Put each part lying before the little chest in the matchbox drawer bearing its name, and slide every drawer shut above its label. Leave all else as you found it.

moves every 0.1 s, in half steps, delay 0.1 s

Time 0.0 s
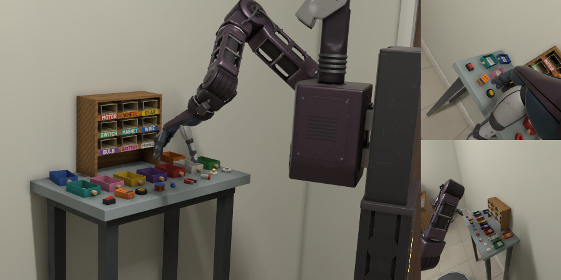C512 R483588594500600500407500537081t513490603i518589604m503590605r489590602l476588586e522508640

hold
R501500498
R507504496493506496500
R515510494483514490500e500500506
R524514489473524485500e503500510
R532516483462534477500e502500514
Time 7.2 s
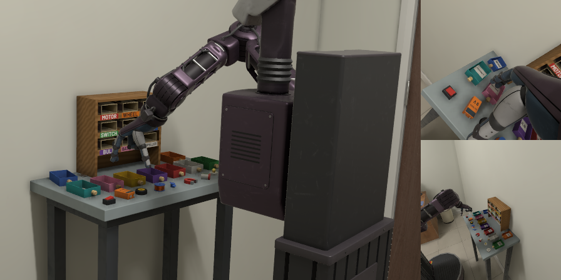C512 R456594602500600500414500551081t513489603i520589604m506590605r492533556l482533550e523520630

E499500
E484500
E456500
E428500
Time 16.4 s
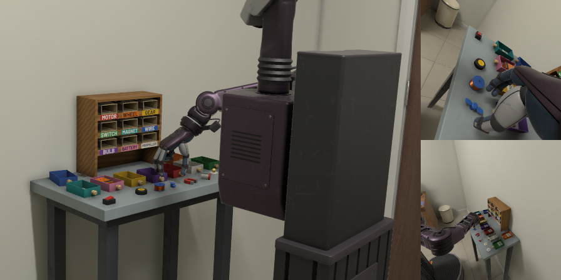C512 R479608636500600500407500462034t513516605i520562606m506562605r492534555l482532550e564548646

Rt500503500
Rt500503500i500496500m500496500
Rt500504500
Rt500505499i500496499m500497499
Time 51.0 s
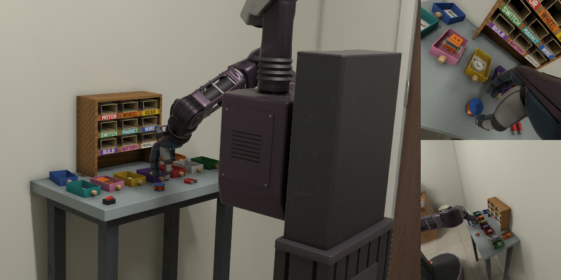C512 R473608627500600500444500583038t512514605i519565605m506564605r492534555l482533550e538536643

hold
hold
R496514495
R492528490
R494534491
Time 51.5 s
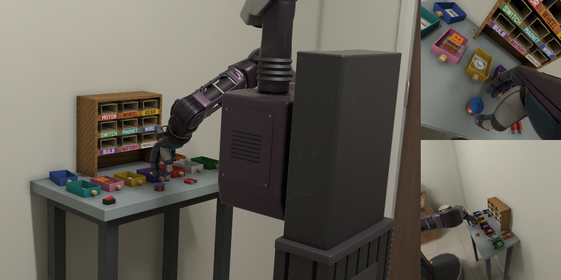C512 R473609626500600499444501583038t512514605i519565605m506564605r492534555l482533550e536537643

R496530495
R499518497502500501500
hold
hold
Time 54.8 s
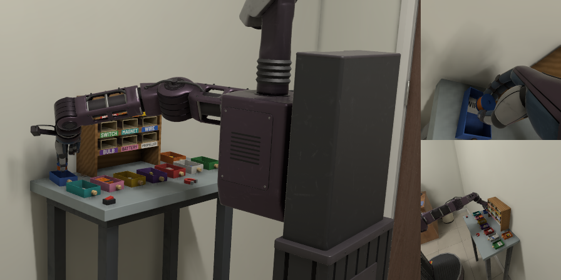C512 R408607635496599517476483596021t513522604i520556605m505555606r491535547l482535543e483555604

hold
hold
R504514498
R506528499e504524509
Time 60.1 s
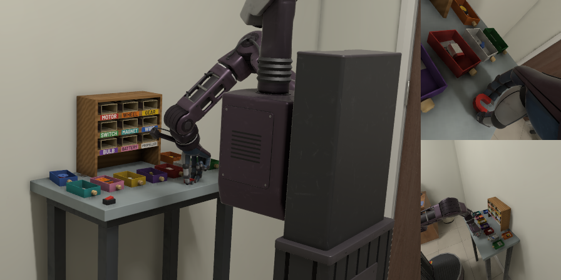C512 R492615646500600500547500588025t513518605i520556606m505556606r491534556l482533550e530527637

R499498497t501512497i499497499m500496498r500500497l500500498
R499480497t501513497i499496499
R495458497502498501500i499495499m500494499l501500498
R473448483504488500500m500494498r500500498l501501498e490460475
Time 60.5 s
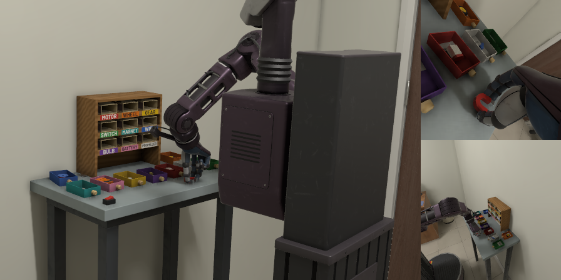C512 R492611646500600500546500589024t513520604i520557605m506557606r492534553l482533548e532525637

R447454469507478500500t501510498i500494499r500500498e460458463
R422472455510468499500m499494498r500500498l500500498e431464449
R410490452510464499500e421476445
R408500451510462499500t500511497r500500498l500500498e422490448
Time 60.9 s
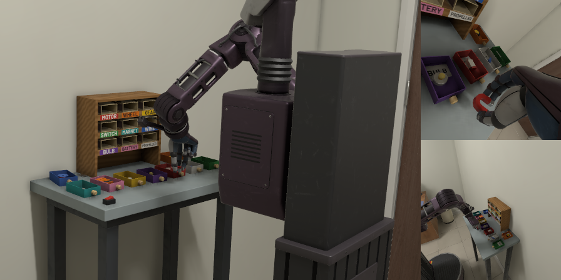C512 R478606639500600506529494596024t513520605i520556606m505556605r492534551l482533546e520518628

R409500449511462502500e429502455
R409500449511462502500r500501498l500501498e439514466
R409502449512462500500e444520469
R408502451512462500500e445520463
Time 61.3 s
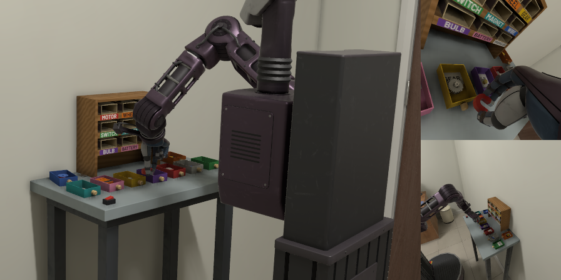C512 R460606630498599513503487599024t512520604i520556606m505556605r492534549l482534544e507520620

R408500451511462502500t501511498r500501499l500501499
R409500449511462502500
R411500450511462502500
R411500450511462502500
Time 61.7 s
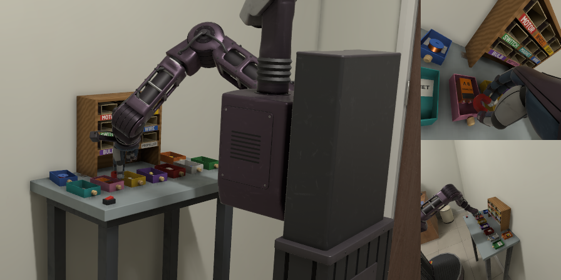C512 R440606620493598519475479595024t512520604i520556606m505556605r492535548l482535543e497524612

R412500452511464502500i499495498r500501499e464534475
R427500458509468501500e473540490
R444500469507476500500e481540500
R467500484504486500500e491524504
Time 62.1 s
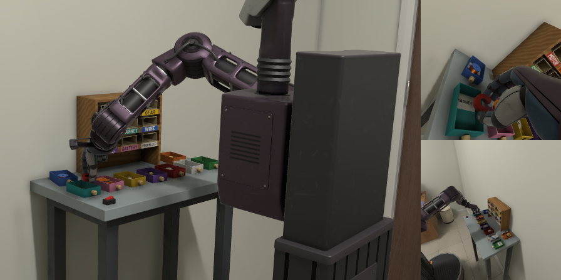C512 R427607613490597523458475587024t512520604i520556605m505556605r492536547l482535543e491531608

hold
hold
hold
hold
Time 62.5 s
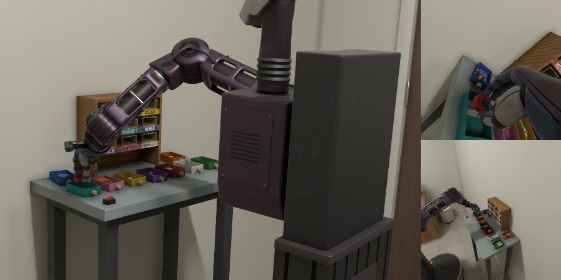C512 R425607612489597523456474586024t512520604i520556605m505556605r492536547l482535543e490533609

hold
R504512498e501514510
R506526499e499526513
R506534499500498500500e497530512
R503530499e496528510
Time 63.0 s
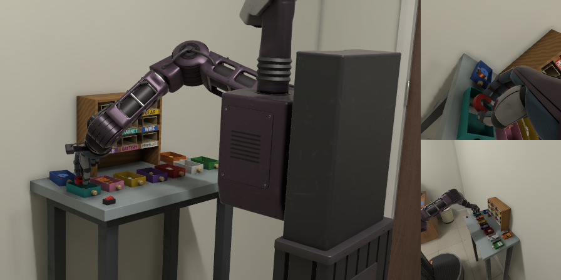C512 R426611613488597523456474586024t512520604i520556605m505556605r492536547l482535543e490536611

R501518498
R501506498
hold
hold
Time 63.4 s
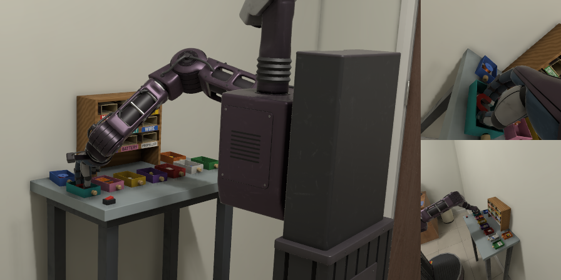C512 R426613613488597523455474586024t512520604i520556605m505556605r492536547l482535543e490539611

Rt501506499i499497499m500497499
R501500498t500499500i500499500m500499500
Rt500498500i500502500m500502500
R501496498t500496500i500504500m500504500
R502476497i500504500m500504500
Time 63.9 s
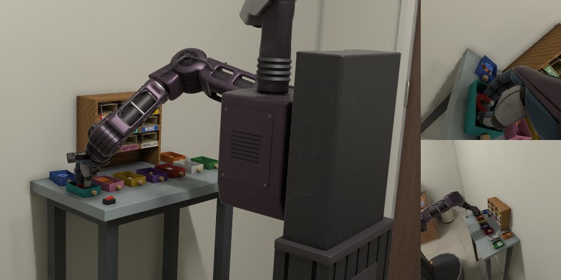C512 R426613613488597523455474586027t513518605i520558605m505558606r492536547l482535543e490539611

R508456491498496499500t500498500m500504500r500500501l500500501
R525460476493488496500r500499504l500499503
R542478460488478490500i500501500r500499503
R553494451484472488500r500498505l500499503e533470523
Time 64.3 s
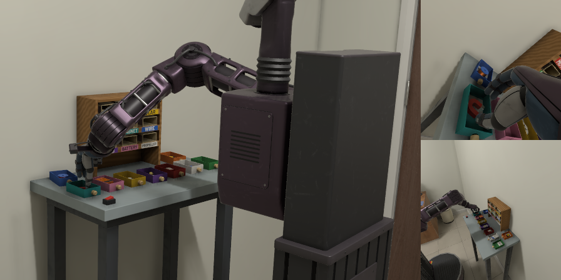C512 R429607610489597520451478584033t513516605i520561605m505562606r492535549l482535544e494533614

R555500450484472488500r500499504
R555504447482472487500t500501500r500499504l501498503
R554504449482472487500l501499503
R547504456486476489500
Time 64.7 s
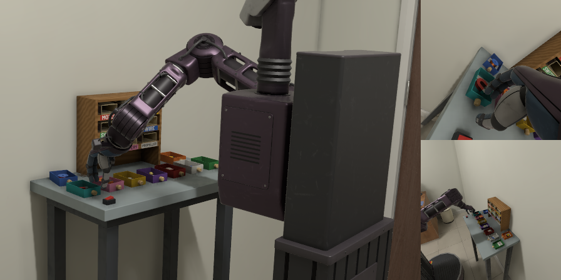C512 R441607598496600505432493573033t513516605i520562605m505562606r492534555l482533548e500529619

R536502466489480491500r500500501e517490511
R518500478l500500501
R508500491498496496500
hold
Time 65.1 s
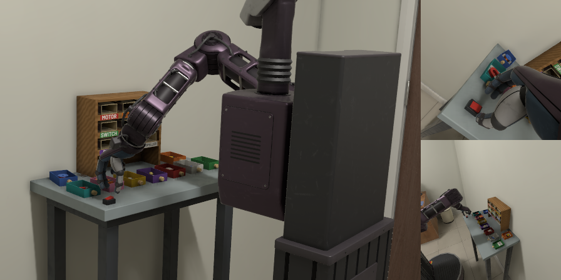C512 R446608594499600501426499567033t513517605i520562605m505562606r492534555l482533550e503528620

hold
hold
R497514493t500503499i500499500m500498499
R494530491t500508499i500497500m500496499r500500498l500500499
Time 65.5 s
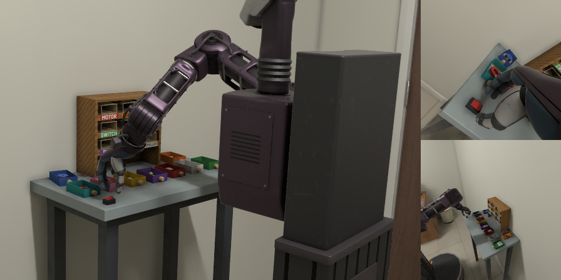C512 R446608594500600500426500567033t513517604i520562605m505562606r492534556l482533550e502528620

R494536491t500502500i500499500m500499500r499500500l501500500
R496532495t500505500i500498500m500497500r500500499l500500499
R499518497t500500501i500499500m500499500r500500501l500500501
Rt500498500
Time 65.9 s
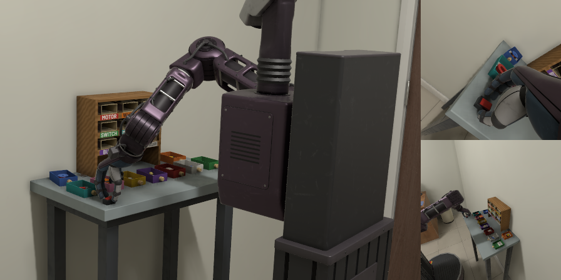C512 R445614593500600500426500567024t513522604i520559605m505559605r492533555l482533549e499533620

Rt500497500
hold
hold
R501500498t500504500i500496500m500496500
R501502498
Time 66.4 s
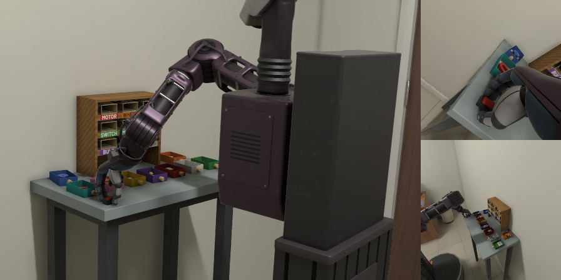C512 R445615593500600500426500567026t513520604i520559605m505559605r492534556l482533550e499533620

Rt500504500i500496500m500496500
Rt500504500i500496500m500496500
Ri500496500m500496500
Rt500504500i500495500m500496500
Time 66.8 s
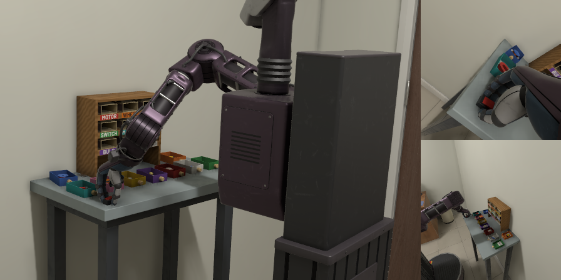C512 R445615593500600500426500567016t513524605i520553605m505553605r492534556l482533550e499533620

Rt500502500i500499500m500499500
R499496497t500507498i499498499m500498499r500500499l500500499
R501474498t501512496i499496498m500496498r500500497l501500498
R506452506t501513496i499495498m500495497e523464505
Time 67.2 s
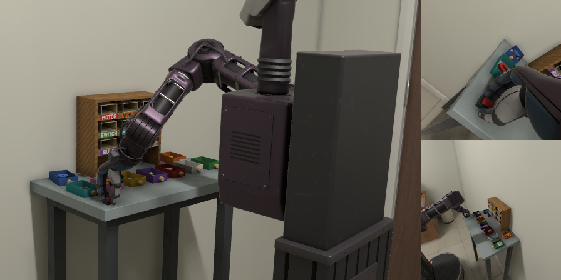C512 R445612593500600500426500567014t513526604i520553605m505553605r492534554l482533549e500532620

R522448536i499493498m500493497r500500497l501500498e549460527
R540462568l500500498e573470546
R553480593r500500498l500500498e589484561
R558494603r500500498l500500498e600510570
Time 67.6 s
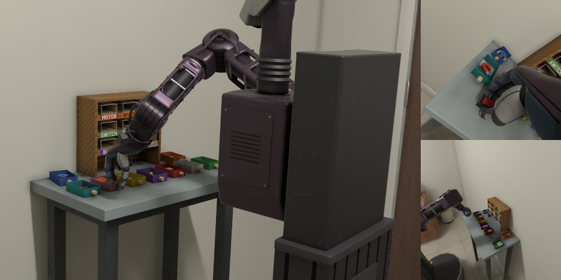C512 R453605607500600500426500567013t513526604i520552605m505552605r492533551l482533546e512526628

R561500605e611532575
R561504605r500500498l500501498e619548570
R560502607e623552559
R560502607e620556545
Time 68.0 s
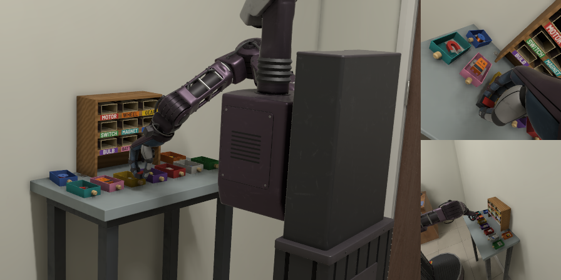C512 R464606626500600500425500567013t513526604i520552605m505552605r492533549l482534544e535534641

R560502604r500501499l500501499e619556533
R561502605
R561502605e602542508
R560500604e592540501
